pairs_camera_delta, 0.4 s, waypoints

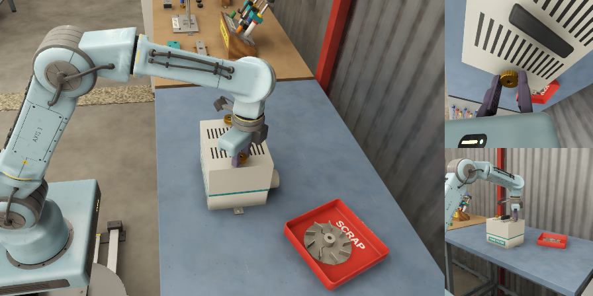R 50 12 797, -3 73 68, 62 -52 59, 28. Base. Camera 715, 3 -73 -68

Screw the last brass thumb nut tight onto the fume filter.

position x=+6 y=+7 z=-7 rotation rx=-1.5 ry=+36.9 rz=+34.3 grip=-28 | base forward=+0 left=+0 turn_left=+0.0
